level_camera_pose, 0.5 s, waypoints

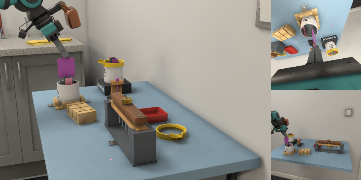R -251 217 1224, 47 87 16, -32 0 95, 1. Camera 1238, 0 28 96, 100 1 0
R437554556547587516468500595001

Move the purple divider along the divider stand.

R446550536545587522456500590000
